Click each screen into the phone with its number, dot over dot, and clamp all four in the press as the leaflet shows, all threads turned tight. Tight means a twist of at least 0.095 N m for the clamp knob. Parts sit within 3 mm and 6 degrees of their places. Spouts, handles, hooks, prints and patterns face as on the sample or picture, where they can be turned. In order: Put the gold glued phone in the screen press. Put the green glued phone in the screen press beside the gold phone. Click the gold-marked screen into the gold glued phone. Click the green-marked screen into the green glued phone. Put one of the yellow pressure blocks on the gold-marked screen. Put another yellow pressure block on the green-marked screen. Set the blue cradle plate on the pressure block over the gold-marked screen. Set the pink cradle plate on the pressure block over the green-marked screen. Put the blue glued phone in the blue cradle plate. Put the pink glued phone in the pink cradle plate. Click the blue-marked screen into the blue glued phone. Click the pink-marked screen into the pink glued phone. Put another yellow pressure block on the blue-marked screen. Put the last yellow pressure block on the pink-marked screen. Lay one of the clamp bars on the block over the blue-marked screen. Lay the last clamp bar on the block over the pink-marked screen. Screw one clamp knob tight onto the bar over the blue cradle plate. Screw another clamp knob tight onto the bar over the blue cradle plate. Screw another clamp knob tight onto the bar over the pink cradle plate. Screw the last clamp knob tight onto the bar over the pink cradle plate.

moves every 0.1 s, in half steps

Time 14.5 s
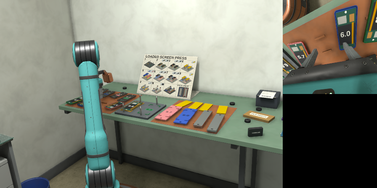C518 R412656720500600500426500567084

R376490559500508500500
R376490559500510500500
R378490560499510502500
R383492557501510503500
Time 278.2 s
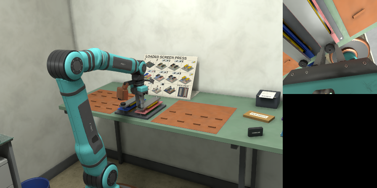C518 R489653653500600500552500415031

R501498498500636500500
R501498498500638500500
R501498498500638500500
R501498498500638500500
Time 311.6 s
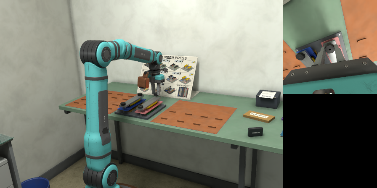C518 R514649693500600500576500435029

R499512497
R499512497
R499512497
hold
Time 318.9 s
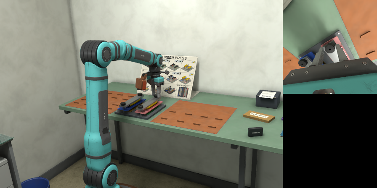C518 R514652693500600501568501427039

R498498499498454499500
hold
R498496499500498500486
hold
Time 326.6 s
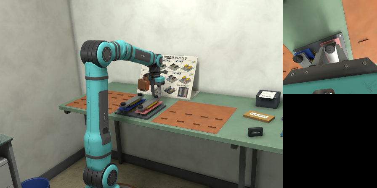C518 R514653693500600500576500435031

R498496499500500500500
hold
R498496499500508500494
R498498499500546500500
R498498499500590500500
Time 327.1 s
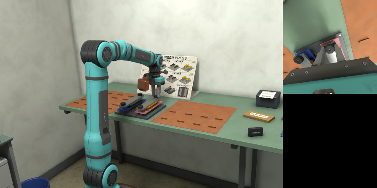C518 R514653693500600500571500430031

R498498499500624500500
R498498499500634500500
R498498499500636500500
R498498499500636500500
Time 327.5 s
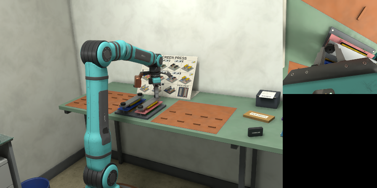C518 R514653693500600500501500400031

R498498499500636500500
R498498499500636500500
R498498499500636500500
R498498499500636500500
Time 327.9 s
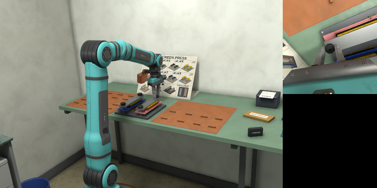C518 R514653693500600500427500432031

R498498499500636500500
R498498499500636500500
R498498499500638500500
R498498499500638500500
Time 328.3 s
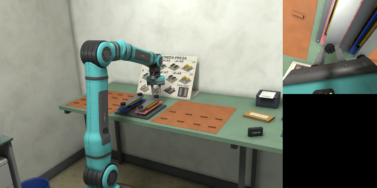C518 R514653693500600500400500508031

R498498499500636500500
R498498499500636500500
R498498499500636500500
R498498499500636500500
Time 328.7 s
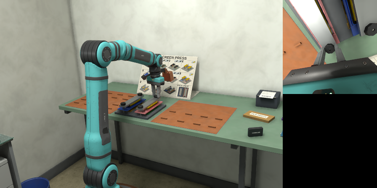C518 R514653693500600500439500580031

R498498499500636500500
R498498499500636500500
R498498499500636500500
R498498499500636500500
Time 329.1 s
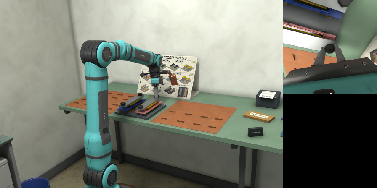C518 R514653693500600500518500598031

R498498499500636500500
R498498499500638500500
R498498499500636500500
R498498499500636500500
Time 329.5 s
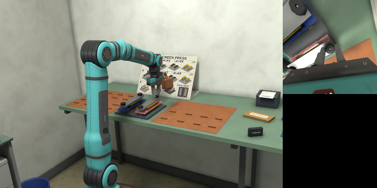C518 R514653693500600500585500552031

R498498499500636500500
R498498499500632500500
R498498499500606500500
R498496499500572500500
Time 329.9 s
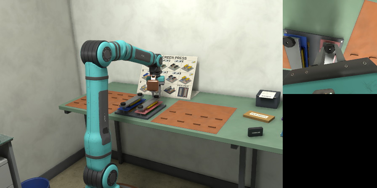C518 R514653693500600500597500477031

R498496499500536500500
hold
hold
hold
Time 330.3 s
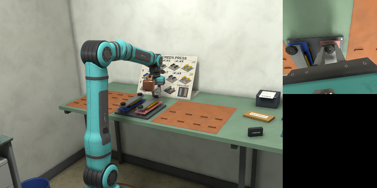C518 R514653693500600500592500462031

R498496499500488500510
R498496499500470500509
R498496499500432500500
R498496499502396501500
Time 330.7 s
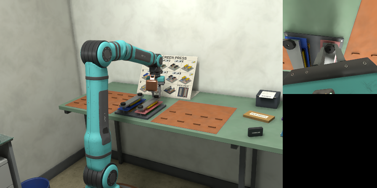C518 R514653693500600500599500486031

R498496499502372501500
R498498499500364500500
R499498497501364498500
R499498497501362498500
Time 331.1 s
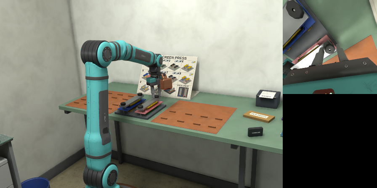C518 R514653694500600500578500563040

R497496497500362500500
R498498499500362500500
R498498499500364500500
R499498497502364501500
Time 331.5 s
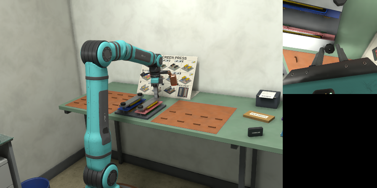C518 R514653694500600500505500600040

R499496497502364501500
R499498497502364501500
R498498499501364498500
R498498499501364498500
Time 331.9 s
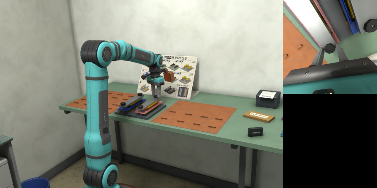C518 R514653693500600500430500571040

R498496499500364500500
R499496497500362500500
R499498497499362502500
R499498497502364501500
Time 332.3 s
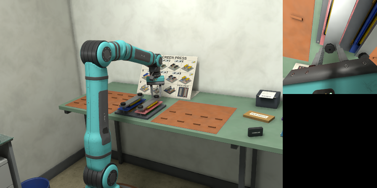C518 R514653693500600500400500495040

R498498499499364502500
R498498499500364500500
R498498499500362500500
R499498497500364500500
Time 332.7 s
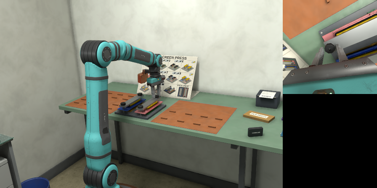C518 R514653693500600500437500422040

R499496497499364502500
R498498499499364502500
R500498500500362500500
R500498500500362500500
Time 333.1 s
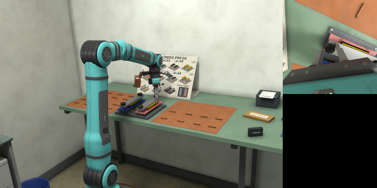C518 R514653693500600500515500401040

R499496497500364500500
R498496499500372500500
R498498499500410500500
hold
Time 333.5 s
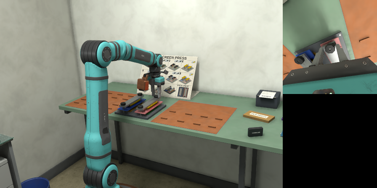C518 R514653693500600500575501433040

hold
R499498497500498500486
hold
hold
hold
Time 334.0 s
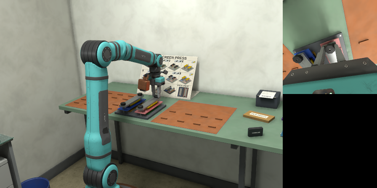C518 R514653693500600500576501435031

R498496499500508500493
R498496499498546499504
R498498499498592499500
R498498499500624500500
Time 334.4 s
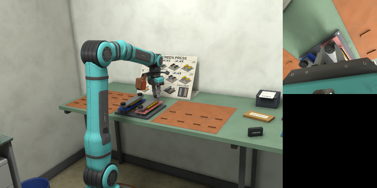C518 R515653693500600500550500414031

R498498499501634498500
R498498499501636498500
R498498499501636498500
R498498499500636500500
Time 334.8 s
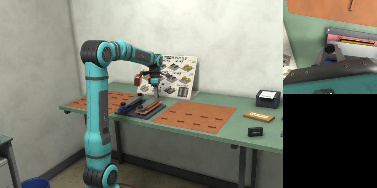C518 R515653693500600500470500404031

R498498499500636500500
R498498499500636500500
R498498499500636500500
R498498499500636500500
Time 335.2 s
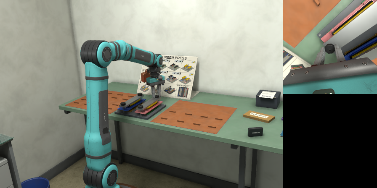C518 R514653693500600500409500458031

R498498499500636500500
R498498499500636500500
R498498499500636500500
R498498499500638500500
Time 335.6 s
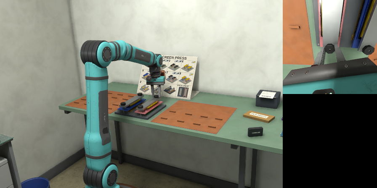C518 R514653693500600500408500538031

R498498499500638500500
R498498499500636500500
R498498499500636500500
R498498499500636500500
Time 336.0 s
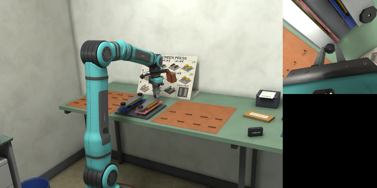C518 R514653693500600500467500594031

R498498499500636500500
R498498499500636500500
R498498499500636500500
R498498499500636500500
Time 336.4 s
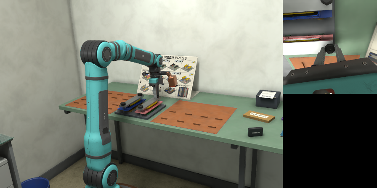C518 R514653693500600500547500588031

R498498499500636500500
R498498499500636500500
R499498497500636500500
R499498497500636500500
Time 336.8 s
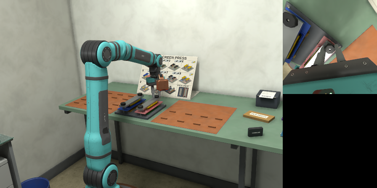C518 R514653693500600500597500524031

R499498497500632500500
R499498497500606500500
R498496499500572500500
R498496499500538500500
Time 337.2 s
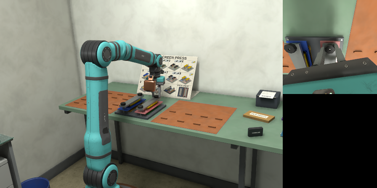C518 R514653693500600500594500465031

hold
hold
hold
R499496497500492500510
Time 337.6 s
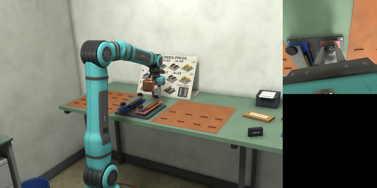C518 R514653693500600500592500461031

R499496497500478500509
R499496497500440500500
R498498499500400500500
R498498499500374500500
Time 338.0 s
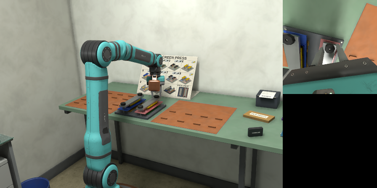C518 R514653693500600500600500501040

R498498499500364500500
R498498499500364500500
R498498499501364498500
R499498497501364498500
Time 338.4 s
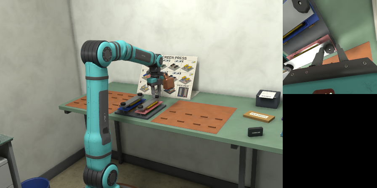C518 R514653694500600500567500574040

R497498497501362498500
R497498497500362500500
R498498499500370500500
R498496499500410500500
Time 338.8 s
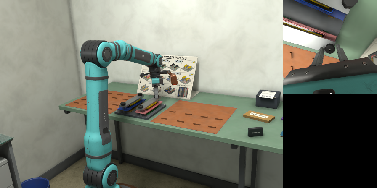C518 R514653693500600500492500600040

hold
R499496497502488501500
R499498497502498501486
hold
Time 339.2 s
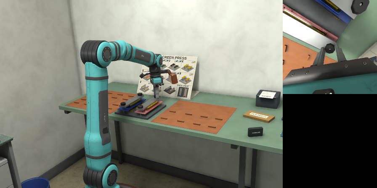C518 R514653693500600500480500598030

hold
hold
R498498499500508500500
R498498499500540500495
R498498499500578500500
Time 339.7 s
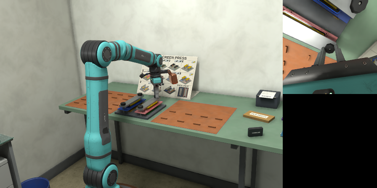C518 R514653693500600500487500599029

R498498499500606500500
R498498499500614500500
R498498499500616500500
R498498499500616500500
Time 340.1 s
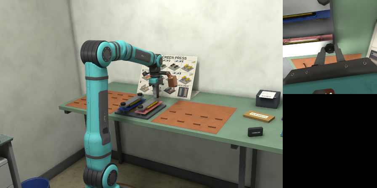C518 R514653693500600500551500586029

R498498499500618500500
R498498499500612500500
R498498499500592500500
R498498499500566500500
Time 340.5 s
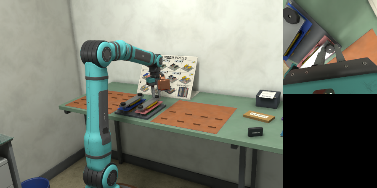C518 R514653693500600500593500536029

R498498499500536500500
hold
R499498497
hold
hold
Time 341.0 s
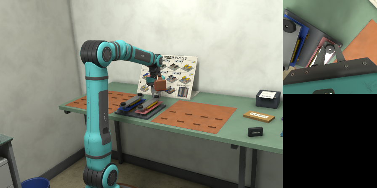C518 R514653694500600500598500522030

R499498497500504500525
hold
hold
hold
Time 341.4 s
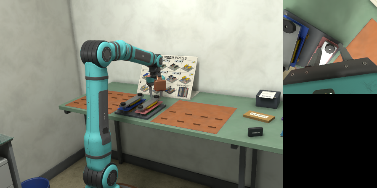C518 R514653693500600500598500521055

R498488499
R498474499
R498448499
R499420497
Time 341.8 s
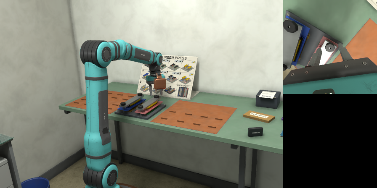C518 R514650693500600500598500520055

R499402497
R499392497
R498404499
R498426499
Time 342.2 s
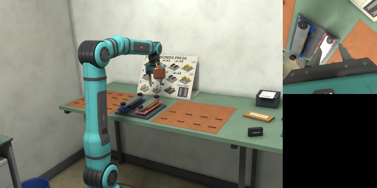C518 R514632693500600500598500520055

R498454499
hold
hold
hold
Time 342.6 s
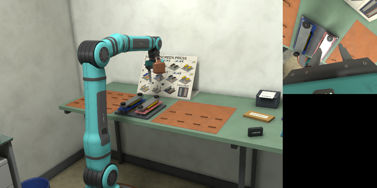C518 R514627693500600500598500520055

hold
hold
hold
hold
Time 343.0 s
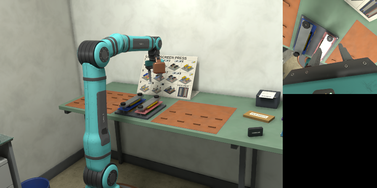C518 R514627693500600500598500520055

hold
hold
hold
hold
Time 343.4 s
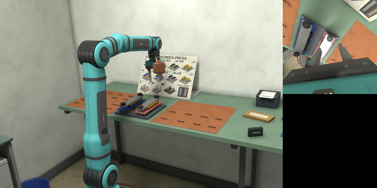C518 R514627693500600500598500520055

done
